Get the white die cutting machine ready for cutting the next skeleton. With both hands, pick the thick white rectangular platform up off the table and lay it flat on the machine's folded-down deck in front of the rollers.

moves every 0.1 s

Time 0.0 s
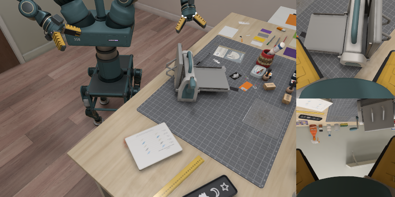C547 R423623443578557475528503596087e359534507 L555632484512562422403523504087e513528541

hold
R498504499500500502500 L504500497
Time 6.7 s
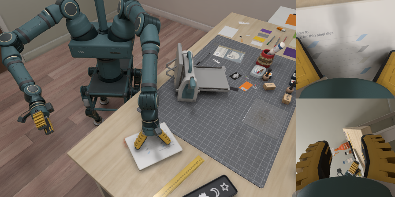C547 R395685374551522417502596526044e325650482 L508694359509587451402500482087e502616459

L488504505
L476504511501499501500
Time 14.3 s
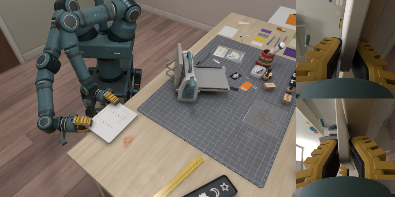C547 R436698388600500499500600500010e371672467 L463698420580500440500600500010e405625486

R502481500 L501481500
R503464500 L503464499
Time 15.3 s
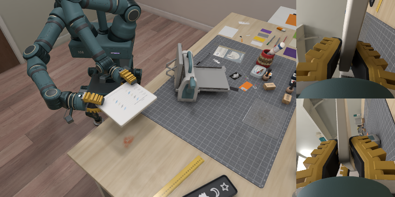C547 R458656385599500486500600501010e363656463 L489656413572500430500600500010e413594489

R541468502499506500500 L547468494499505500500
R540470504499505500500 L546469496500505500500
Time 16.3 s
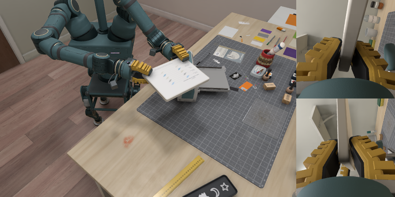C547 R505629397593500463501600500010e385632457 L541630418553500415499600500010e460568482

R547494528499506501500 L552494518499506500500e551496498
R545497530499507500500 L550497520500506499500e549499499
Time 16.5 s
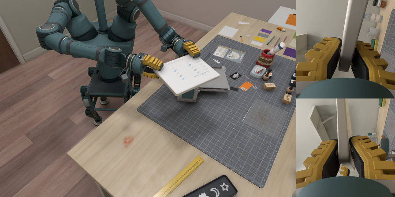C547 R515628403591500458500600500010e392627458 L552629422548500412500600499010e471567482

R545499533500507500500 L550499523500506499500e547503499
R544500536499506501500e539475510 L548499526500506500500e545505500
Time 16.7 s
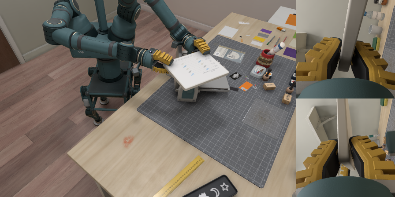C547 R525628410588500453500600501010e400622459 L563629427544500410500600500010e481567482

R542500537499506501500 L545500528500505500500e542507501
R541499540499506500500 L544499530500505500500e542508502
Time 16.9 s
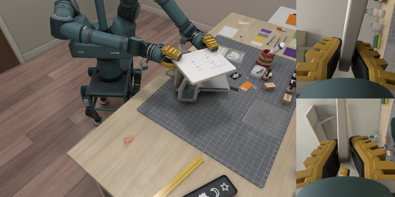C547 R533628418586500449500600500010e408617462 L572629433539500408500600500010e491569482

R540500541500506500500 L543500531500505500500e541510504
R537500543500505500500 L540500533500505499500e539512504
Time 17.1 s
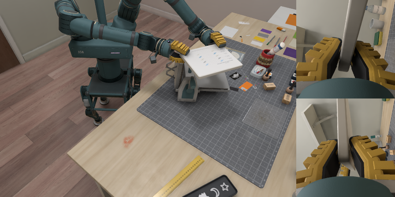C547 R542628427583500445501600501010e417614465 L581629440535500406499600500010e500571483

R534500543499505501500 L537500533500505499500e537514505
R534499546499505501500 L536500536500505500500e537515507
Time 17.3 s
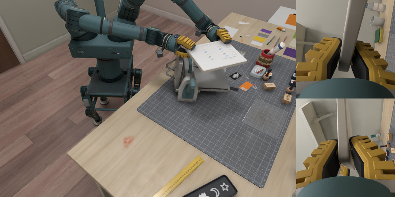C547 R549628437581500441500600500010e425612469 L589629448530500405500600500010e508574484

R533500546499506500500 L535500537500505500500e536515508
R531500548499506500500 L533500538500505499500e536516510
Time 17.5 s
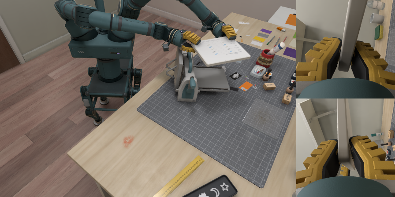C547 R556628447578500437501600500010e433611474 L596629456526500403500600500010e516577486

R529501548499505500500 L530502538500505500500
R526505549500505500500 L528506539500504500500e538512524
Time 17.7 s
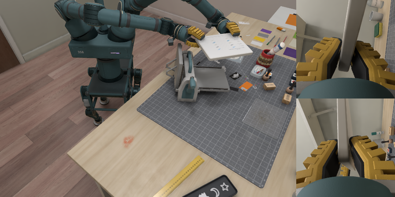C547 R562629457575500434501600500010e441611480 L603630465522500402499600500010e524580489

R524510549500505500500 L526510539499504499500e539508533
R522517548499504501500 L524517539499504499500e539510536
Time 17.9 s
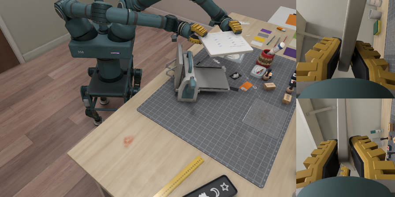C547 R567632467572500431501600501010e448613486 L608632473518499402500600499010e533582496

R520525546499504501500 L521525538500504500500e537515535
R516534540499503500500 L516534532501503500500e533519532
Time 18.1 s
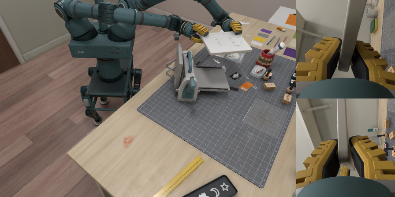C547 R571637477570500428500600500010e455616493 L612638481514500401500600500010e541586503

R512542535500503500500 L513542528500503499500e532525530
R508547525500502500500 L509547519500502500500e528528526
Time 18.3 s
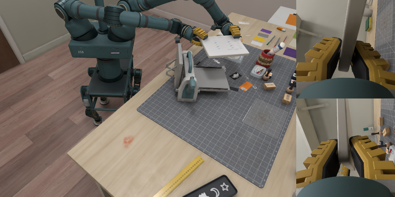C547 R573645482568500427500600500010e460622499 L614645486512500401500600500010e548591510

R505550515499501500500 L505550511e523529521
R500553506 L500552504e520530516
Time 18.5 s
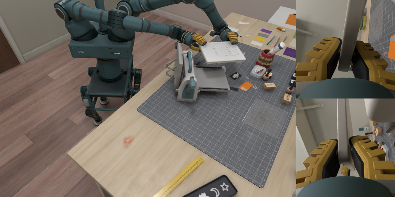C547 R574658486567499426501600500010e463629502 L615659489511500401500600500010e553597515

R498552501 L498552499e517531511
R497545498 L497545496
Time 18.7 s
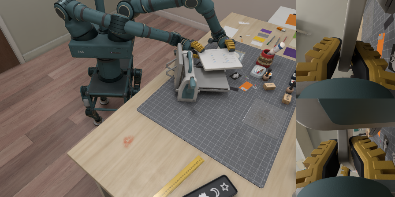C547 R573669486567499426501600500010e464635504 L615670489511500401500600500010e557604517

R497538497 L497537496
R498525498 L498524497
